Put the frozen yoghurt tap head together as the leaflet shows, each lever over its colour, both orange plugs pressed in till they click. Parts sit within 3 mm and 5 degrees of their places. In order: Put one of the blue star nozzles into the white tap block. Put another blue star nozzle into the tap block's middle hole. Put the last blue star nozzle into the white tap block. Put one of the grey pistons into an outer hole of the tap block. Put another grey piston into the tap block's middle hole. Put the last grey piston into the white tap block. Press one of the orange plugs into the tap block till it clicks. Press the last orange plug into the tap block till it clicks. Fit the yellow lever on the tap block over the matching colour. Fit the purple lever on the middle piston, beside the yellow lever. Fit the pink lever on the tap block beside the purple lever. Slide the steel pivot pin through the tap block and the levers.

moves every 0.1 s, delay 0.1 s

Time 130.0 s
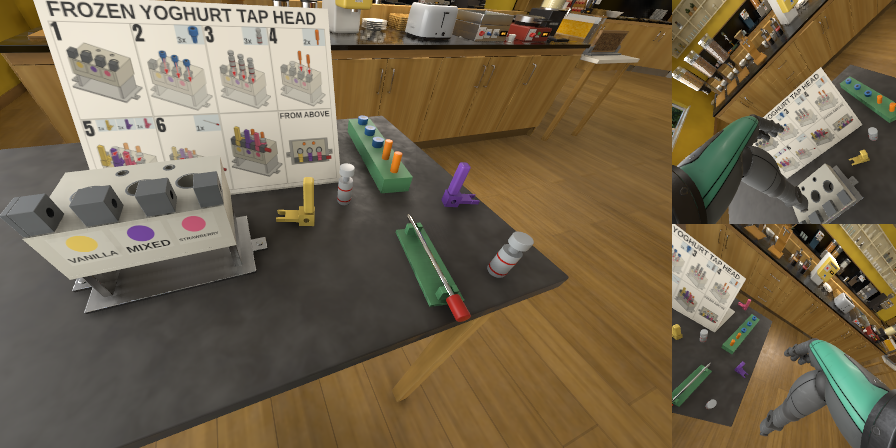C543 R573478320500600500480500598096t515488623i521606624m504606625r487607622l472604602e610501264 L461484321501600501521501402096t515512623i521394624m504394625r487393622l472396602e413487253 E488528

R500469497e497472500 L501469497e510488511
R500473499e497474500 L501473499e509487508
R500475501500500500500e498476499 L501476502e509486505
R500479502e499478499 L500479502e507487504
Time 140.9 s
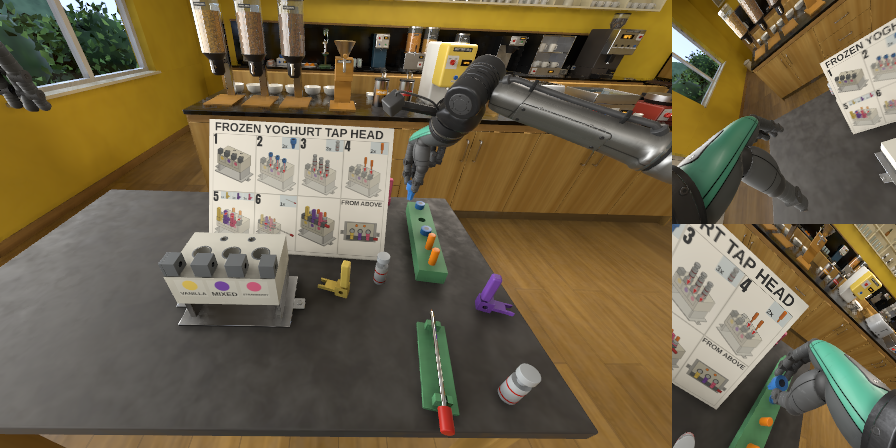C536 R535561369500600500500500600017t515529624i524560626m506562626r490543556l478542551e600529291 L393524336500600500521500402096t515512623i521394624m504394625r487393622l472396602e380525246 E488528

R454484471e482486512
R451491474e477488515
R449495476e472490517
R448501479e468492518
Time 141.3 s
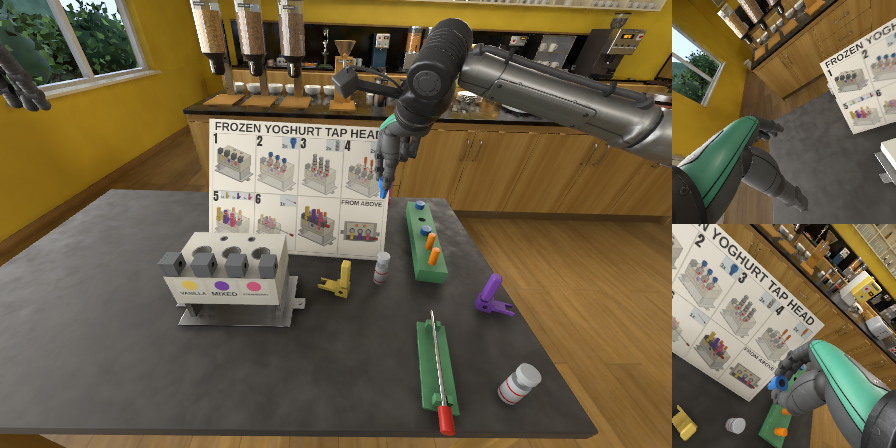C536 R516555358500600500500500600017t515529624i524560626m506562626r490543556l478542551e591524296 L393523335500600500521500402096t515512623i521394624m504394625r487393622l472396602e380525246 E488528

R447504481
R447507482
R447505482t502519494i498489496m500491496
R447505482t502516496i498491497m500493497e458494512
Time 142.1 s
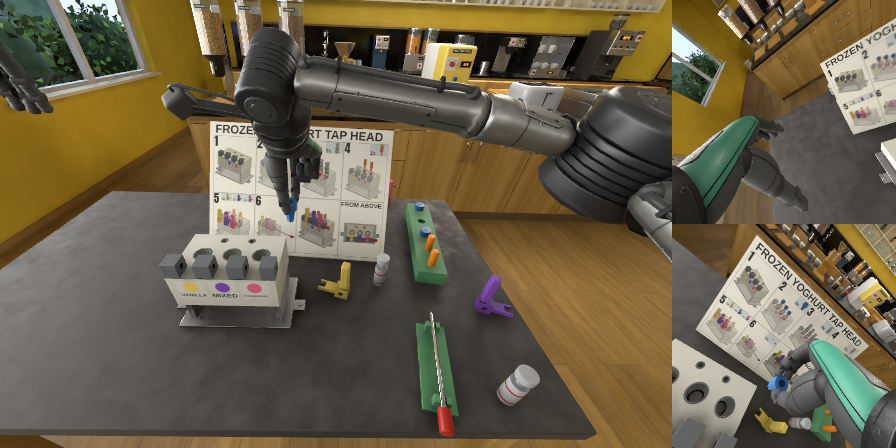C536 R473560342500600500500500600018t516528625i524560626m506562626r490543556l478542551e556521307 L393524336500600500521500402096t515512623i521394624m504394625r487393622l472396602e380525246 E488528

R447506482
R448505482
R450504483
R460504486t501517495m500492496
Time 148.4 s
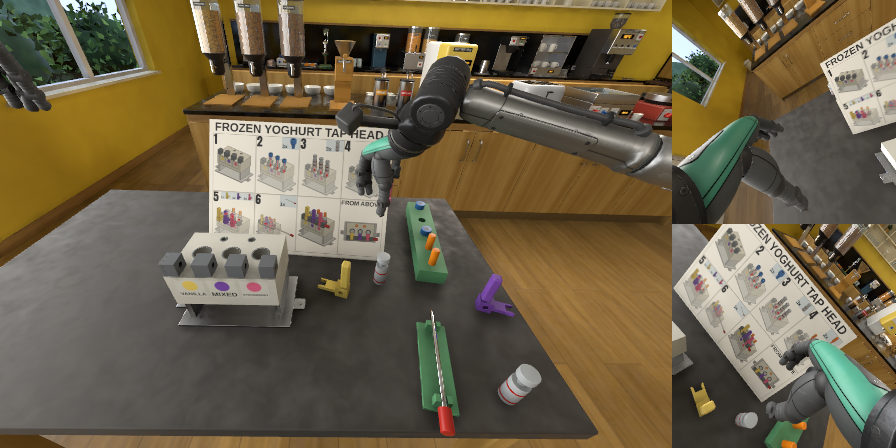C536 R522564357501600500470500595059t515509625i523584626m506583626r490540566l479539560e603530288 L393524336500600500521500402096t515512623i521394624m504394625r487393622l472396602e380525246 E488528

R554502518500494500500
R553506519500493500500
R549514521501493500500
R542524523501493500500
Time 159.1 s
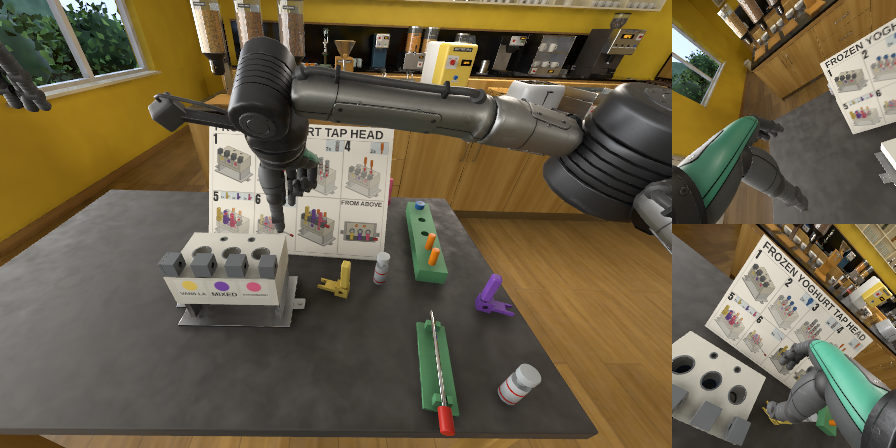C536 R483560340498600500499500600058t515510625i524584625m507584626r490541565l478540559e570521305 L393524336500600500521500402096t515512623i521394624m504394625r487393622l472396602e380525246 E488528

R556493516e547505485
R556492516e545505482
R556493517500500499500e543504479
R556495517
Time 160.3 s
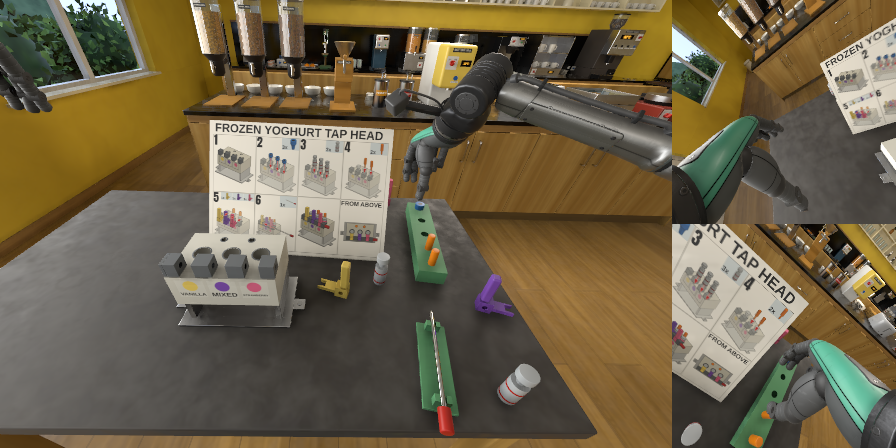C536 R543565374499600499499501600058t515510625i524584625m507584626r490541565l478540559e603530289 L393524336500600500521500402096t515512623i521394624m504394625r487393622l472396602e380525246 E488528

R525526546
R525527546
R524527546
R523526546
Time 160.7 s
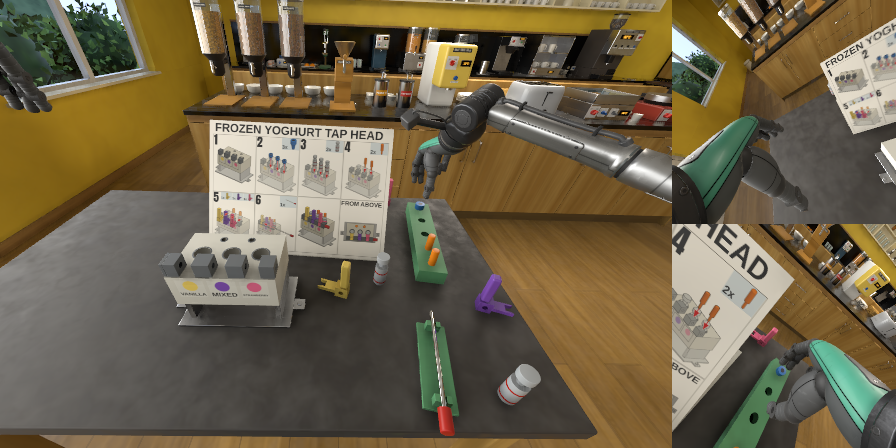C536 R553576393499600499499501600058t515510625i524584625m507584626r490541565l478540559e596534294 L393524336500600500521500402096t515512623i521394624m504394625r487393622l472396602e380525246 E488528

R520523541
R515517531
R509510519
R503504508
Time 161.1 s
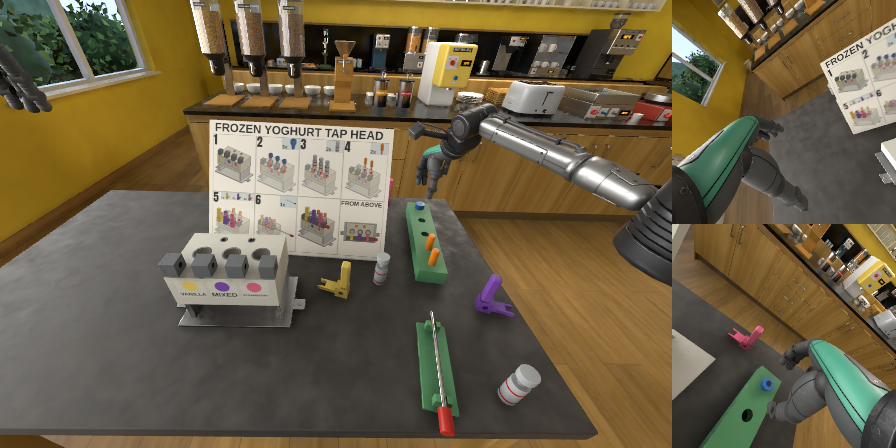C536 R560584406499600499499501600058t515510625i524584625m507584626r490541565l478540559e587538300 L393524336500600500521500402096t515512623i521394624m504394625r487393622l472396602e380525245 E488528

hold
hold
hold
hold
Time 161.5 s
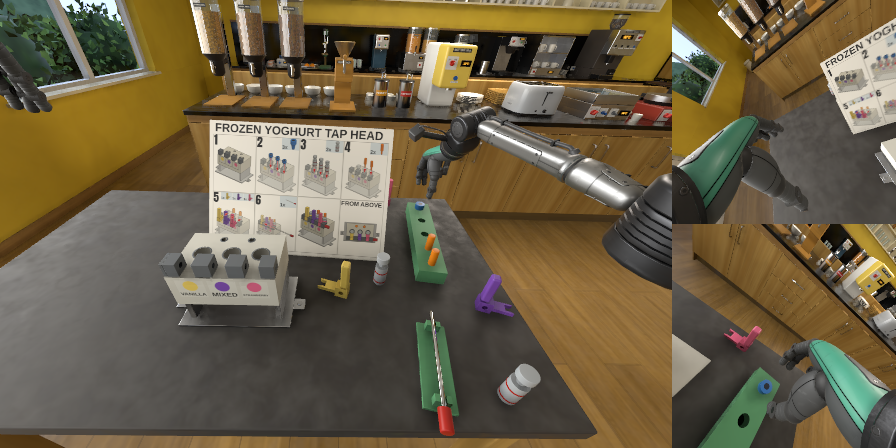C536 R560584407499600500499500600058t515510625i524584625m507584626r490541565l478540559e587538301 L393524336500600500521500402096t515512623i521394624m504394625r487393622l472396602e380525246 E488528

hold
R499509500t500502500i500497500m500497500
R499518501t500505500i500495500m500495500
R499524501500500499500m500495500e498506501
R500522501t500504500i500495500m500494500
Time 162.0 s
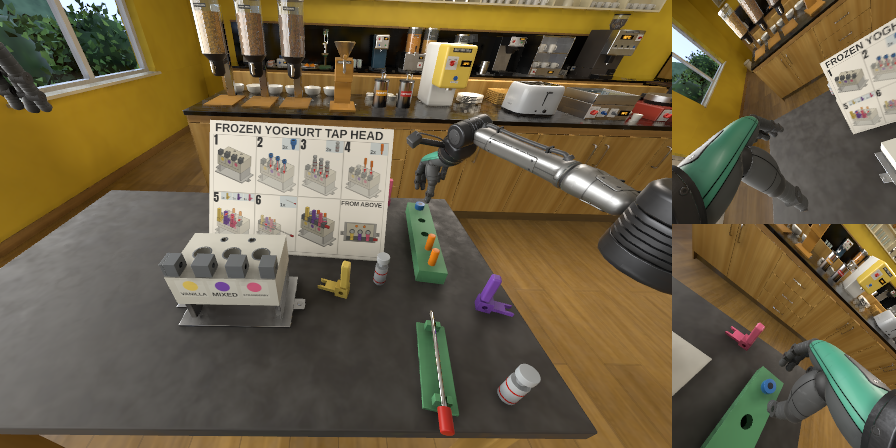C536 R560590407500600500499500600050t515514625i524579625m507579626r490541565l478540559e586540301 L393524336500600500521500402096t515512623i521394624m504394625r487393622l472396602e380525246 E488528

R499519500t500504500i500495500m500495500
R500516500t500504500
R500511500t500501500i500499500
R500506500t501508499i500495500m499495499r500500499l501500499
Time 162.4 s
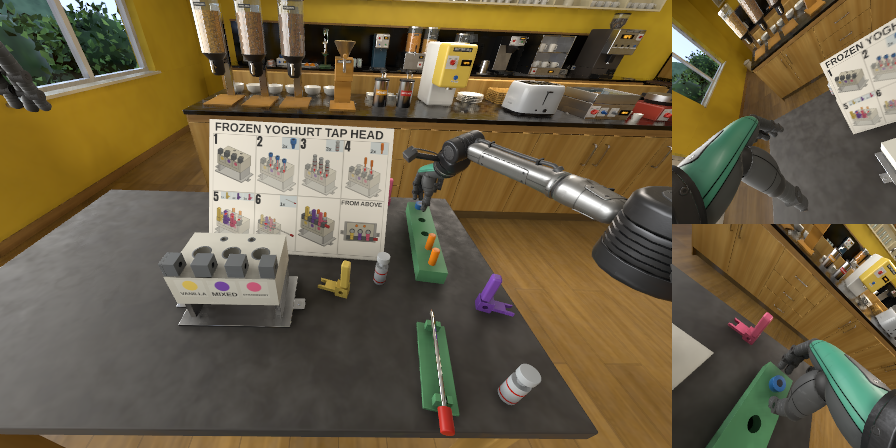C536 R560597407500600500499500600042t515518625i523575626m507575626r490541565l478540559e586542301 L393524336500600500521500402096t515512623i521394624m504394625r487393622l472396602e380525246 E488528

R500502500t500502500i500498500m500499500r500499501l501500500
Ri501500500m500501500
Ri500502500r500500501
hold
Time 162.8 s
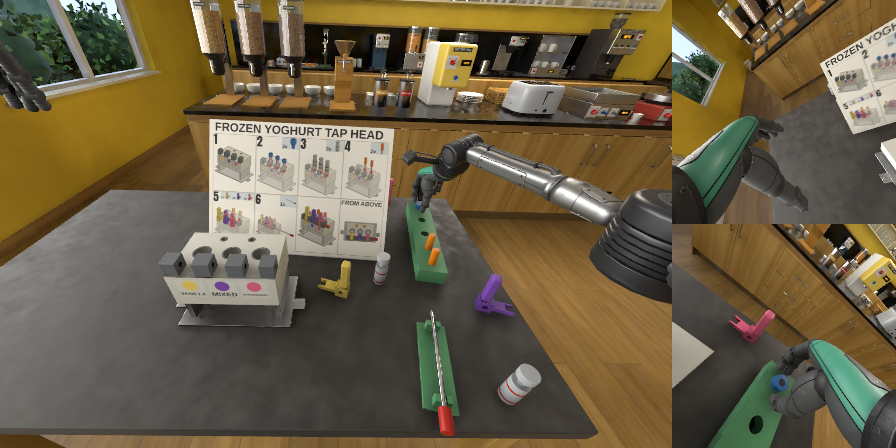C536 R560597407500600500499500600039t515520625i524574626m506574625r490540566l479539559e585542301 L393524336500600500521500402096t515512623i521394624m504394625r487393622l472396602e380525246 E488528

Rt500503500i500496500m500497500
Rt500506500i500494500m500495500
Rm500495500
Rt500505500i500494500m500495500
Rt500505500i500494500m500495500
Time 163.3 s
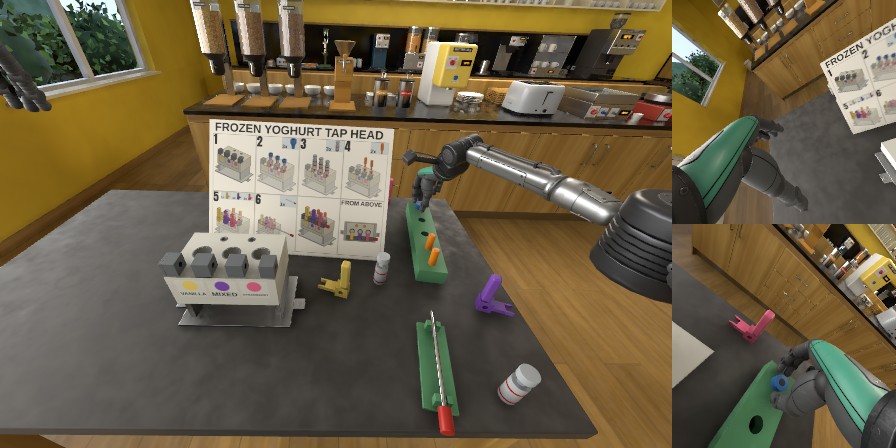C536 R560597407500600500499500600028t515525625i524568626m506569625r490540566l479540559e585542301 L393524336500600500521500402096t515512623i521394624m504394625r487393622l472396602e380525246 E488528

Rt500505500i500494500m500494500
Rt500505500i500494500m500494500
Rt500500499i500499500m500494500
Rt501509497i499496498m500497498r500500499
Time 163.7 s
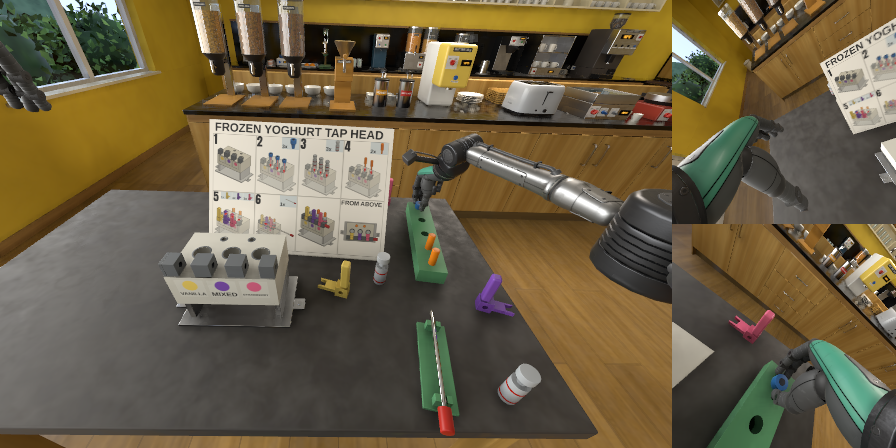C536 R560597407500600500499500600020t515528625i524563626m506563626r490540566l479540559e585542301 L393524336500600500521500402096t515512623i521394624m504394625r487393622l472396602e380525246 E488528

Rt502518495i498492497m499494497r500500497l500500498
hold
Rt501516496m500494497r500500497l501500497
Rr500500497
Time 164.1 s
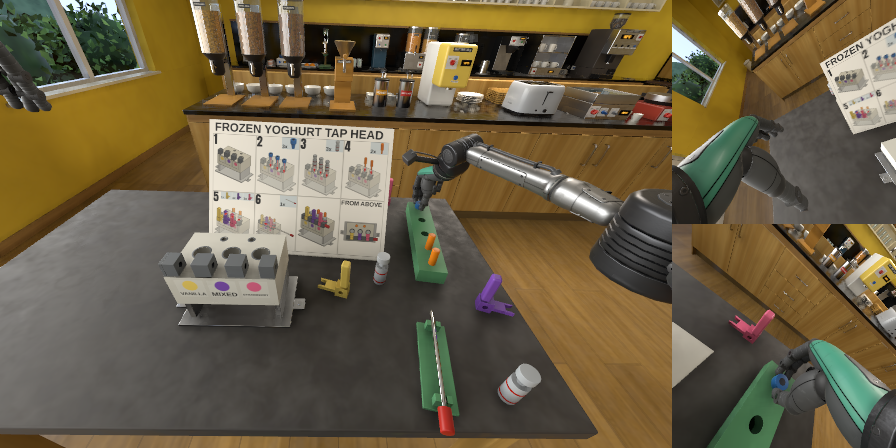C536 R560597407500600500499500600018t515530624i524563626m506563625r490540564l479540557e585542301 L393524336500600500521500402096t515512623i521394624m504394625r487393622l472396602e380525246 E488528

Ri499491497m500493497l501500498
Rt501516495r500500497l500500498
Rl500500498
Rt501517495r500501497l500500498
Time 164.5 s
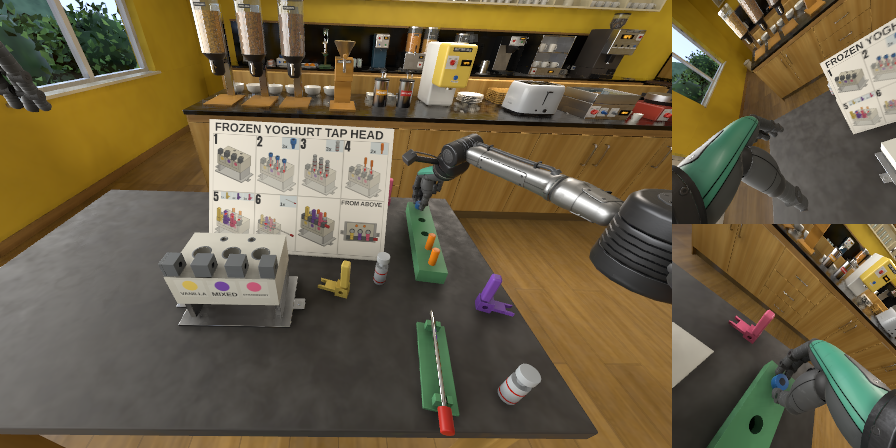C536 R560597407500600500499500600018t515530624i524562625m506563625r490540560l479540555e585542301 L393524336500600500521500402096t515512623i521394624m504394625r487393622l472396602e380525246 E488528

Rm500492497r500501497l500501498
Ri498491497l500501498
R500498500t502518494r500501498
R500496499i498490497l500501499
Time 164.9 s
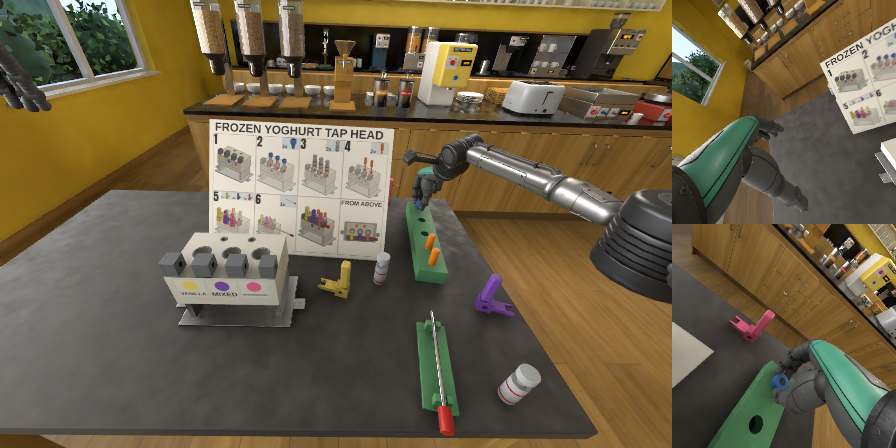C536 R560597407500600500499500600018t515530624i524562625m506563625r490541557l478541552e585542301 L393524336500600500521500402096t515512623i521394624m504394625r487393622l472396602e380525246 E488528

R500488499r500501499l500501499
R500479499m500491496r499501499
R498469498
R496464493t502519494r500501500
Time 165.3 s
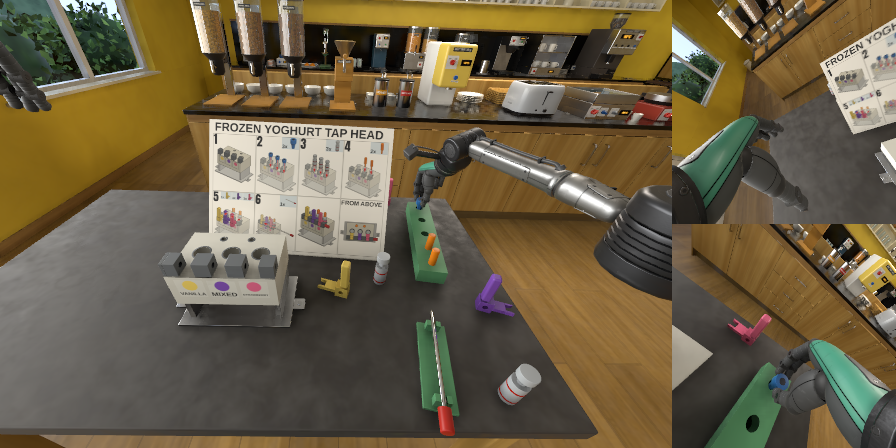C536 R560592407500600500500500600017t515530624i524562625m506563625r490542556l478542551e586540301 L393524336500600500521500402096t515512623i521394624m504394625r487393622l472396602e380525246 E488528

R491461482m499491496r500501500e516483491
R486463470e523483486
R481466461t502521493i498489496m499490496e525486483
R479468456e524489482
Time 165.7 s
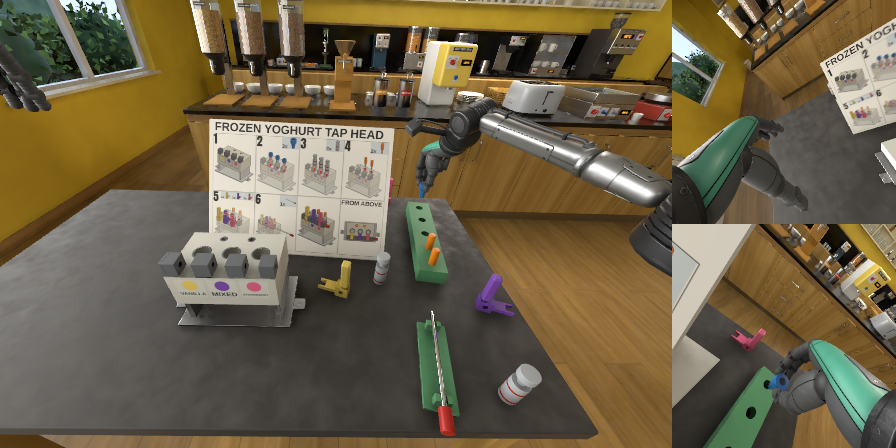C536 R556576398500600501500499600017t515530624i524562625m506563625r490543556l478542551e595533295 L393524336500600500521500402096t515512623i521394624m504394625r487393622l472396602e380525245 E488528

R477470454e520490484
R476471454e516492486
R476470455e513491487
R476471454e509490490
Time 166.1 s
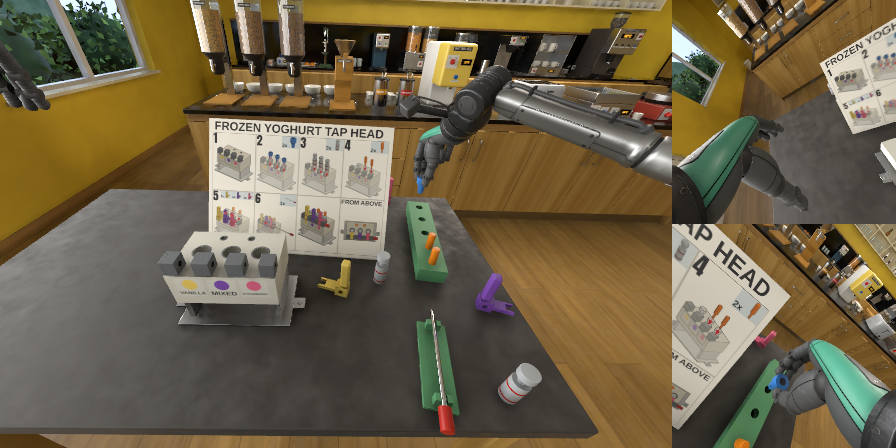C537 R546564380500600501500499600017t515530624i523562625m506563625r490543556l478542551e602529289 L393523335500600500521500402096t515512623i521394624m504394625r487393622l472396602e380525246 E488528

R473473454e505489493
R469477456
R462483459
R457490462
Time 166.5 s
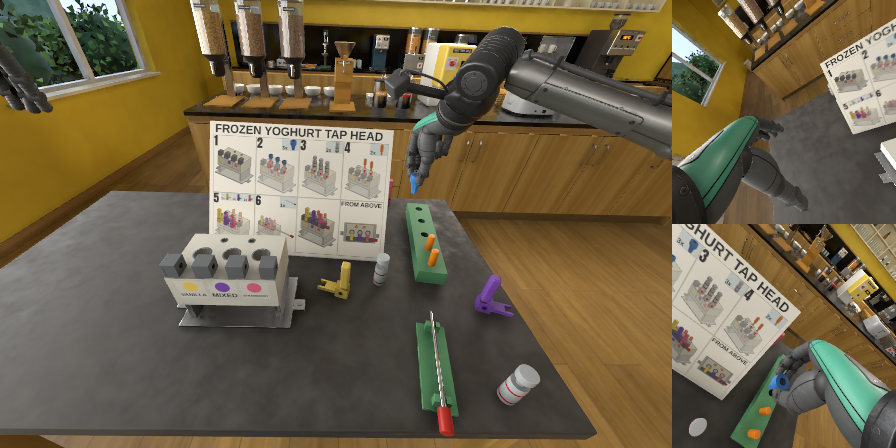C536 R535554363500600501500499600017t515530624i523562625m506563625r490543556l478542551e603527288 L393524336500600500521500402096t515512623i521394624m504394625r487393622l472396602e380525246 E488528

R451497467
R448503472e475491519
R447509476e471491520
R447512479e465493521
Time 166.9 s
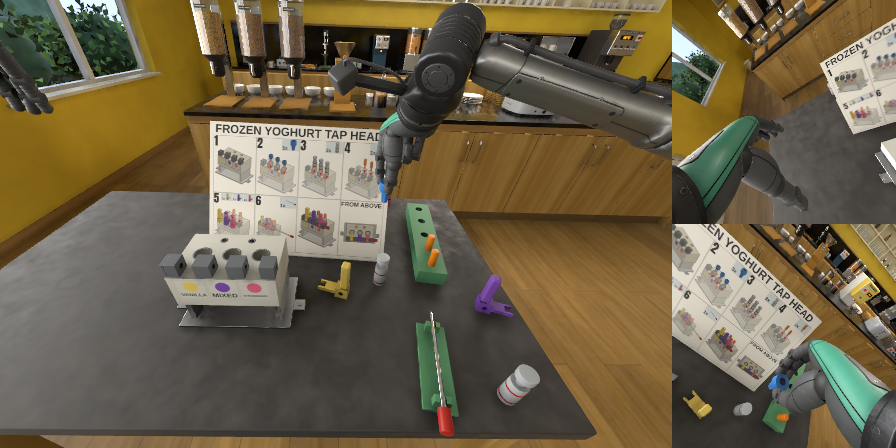C536 R515553349500600500500500600017t515530624i523562625m506563625r490543556l478542551e593523295 L393524336500600500521500402096t515512623i521394624m504394625r487393622l472396602e380525246 E488528

R446513480e461494521
R446514481e459494519
R446514481
R446513481
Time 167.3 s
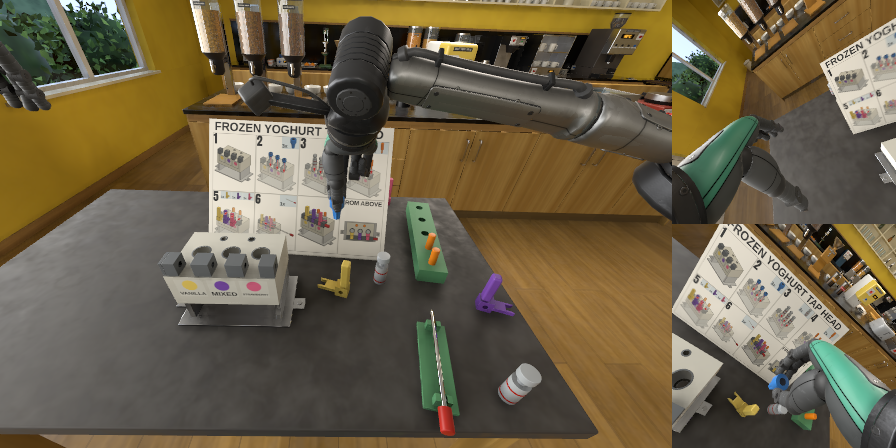C536 R493558341501600500500500600017t515530624i523562625m506563625r490543556l478542551e576520303 L393523335500600500521500402096t515512623i521394624m504394625r487393622l472396602e380525246 E488528

R447513481
R450513482
R460510485e461501505
R471507489e473500502
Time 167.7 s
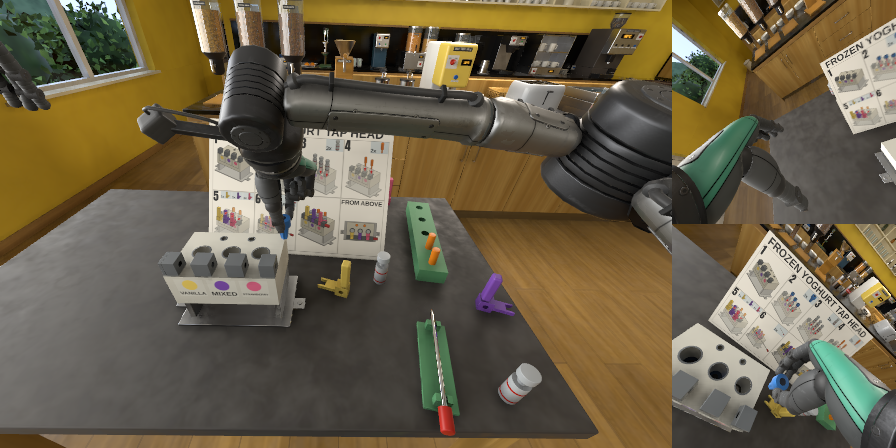C536 R472564333501600500500500600017t515530624i523562625m506563625r490543556l478542551e557521307 L393523335500600500521500402096t515512623i521394624m504394625r487393622l472396602e380525246 E488528

R485503494e486498500
hold
hold
hold
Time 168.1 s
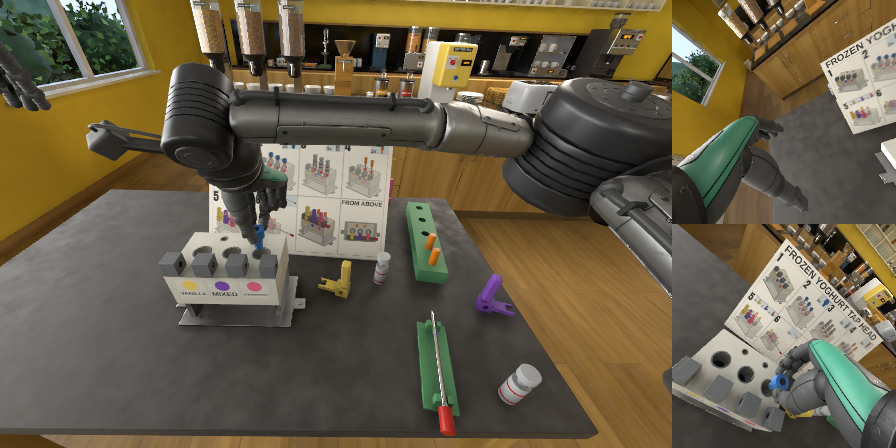C536 R467565331500600500500500600017t515530624i523562625m506563625r490543556l478542551e553520307 L393524336500600500521500402096t515512623i521394624m504394625r487393622l472396602e380525246 E488528

hold
hold
hold
hold
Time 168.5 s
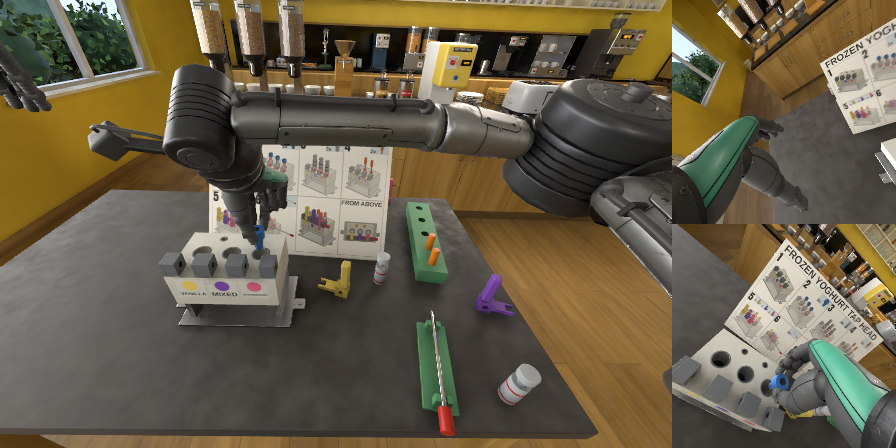C536 R467565331500600500499500600017t515530624i523562625m506563625r490543556l478542551e554520307 L393524336500600500521500402096t515512623i521394624m504394625r487393622l472396602e380525246 E488528

R501505501502500501500
R501511501504500502500
R501516500
R501516500
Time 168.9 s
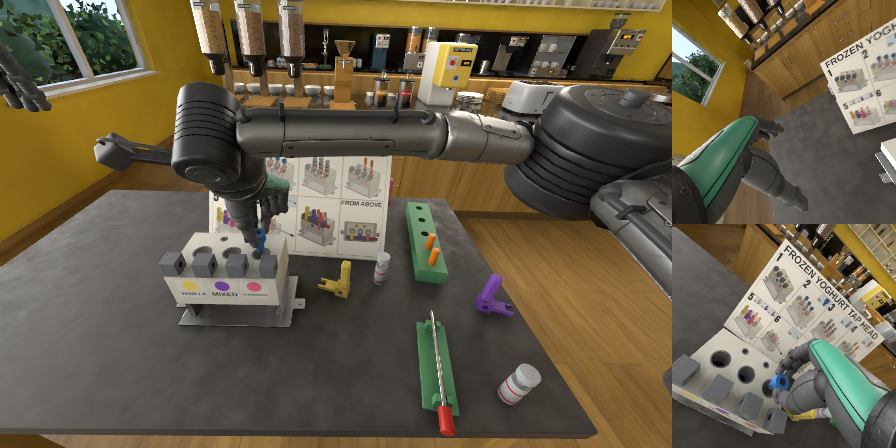C536 R467569331499600504499496600017t515530624i523562625m506563625r490543556l478542551e555522307 L393524336500600500521500402096t515512623i521394624m504394625r487393622l472396602e380525246 E488528

R500516500
R500515500
R500509500
hold
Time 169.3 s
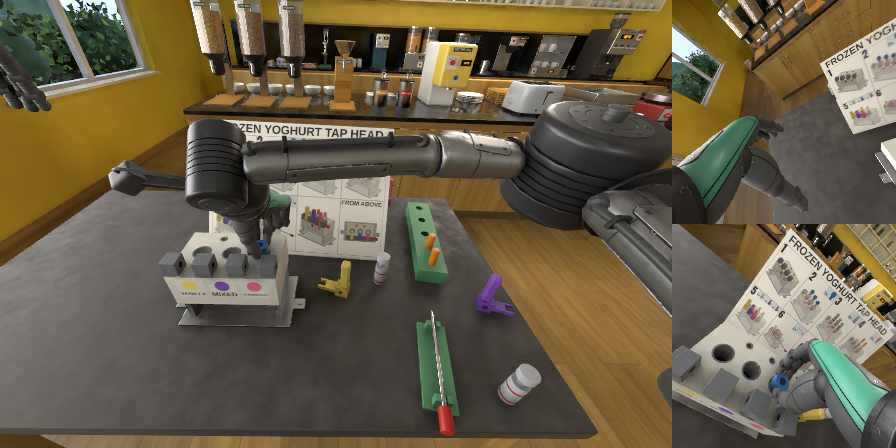C536 R467575332498600504499496600017t515530624i523562625m505563625r490543556l478542551e555525308 L393524336500600500521500402096t515512623i521394624m504394625r487393622l472396602e380525246 E488528

hold
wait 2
Rt500511497i499494498m500495498
Rt500501500i500499500m500499500
Rt500499500i500501500m500501500
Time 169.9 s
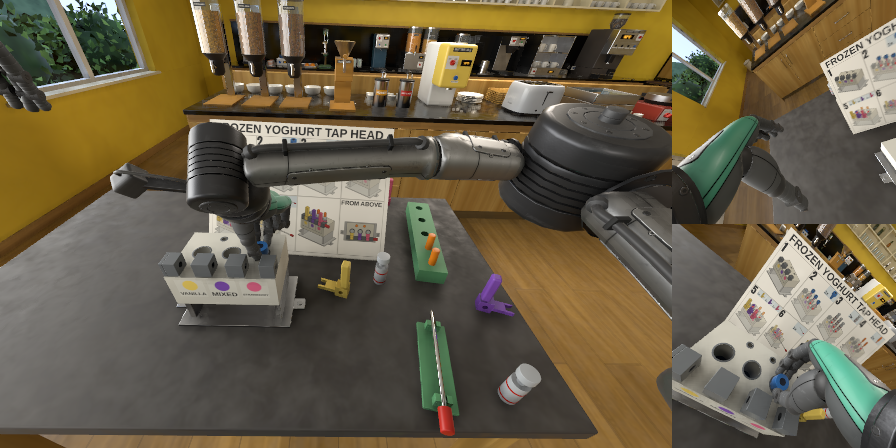C536 R467575332498600504499496600019t514529624i523563625m505563625r490543556l478542551e555525308 L393524336500600500521500402096t515512623i521394624m504394625r487393622l472396602e380525246 E488528

Rt500499500i500502500m500502500
Rt500499500i500502500m500502500
Rt500498500i500503500m500503500
Rt500491500i500509500m500509500r500499502l500499503
Rt501489500i500509500r500498506
